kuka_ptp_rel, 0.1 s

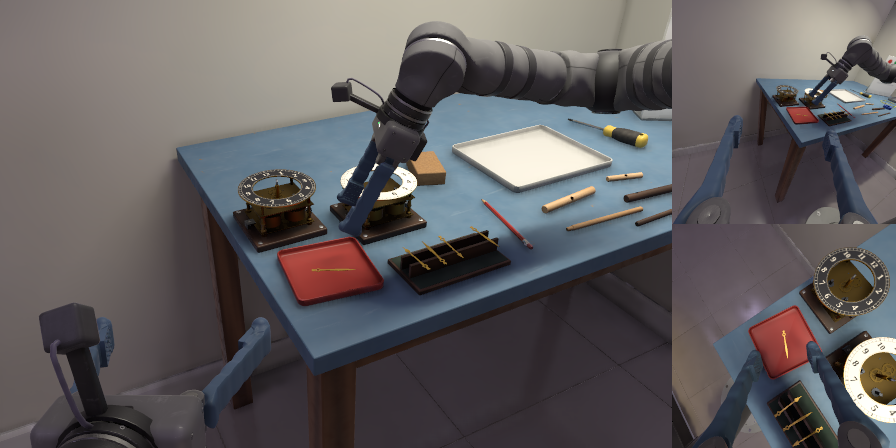R joints 56 44 -59 114 -152 98 -3, 553 -147 118, 35 24 -90, 56 -83 0, 70. L joints -10 57 9 118 -79 57 -71, 480 265 216, 50 -83 -26, -86 -52 1, 124. Camera 159 519 578, 45 -72 -53, -85 -53 0

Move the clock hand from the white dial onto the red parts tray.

R: PTP_REL {A1 -0.01, A2 0.02, A3 0.03, A4 0.05, A5 0.00, A6 0.05, A7 -0.01}
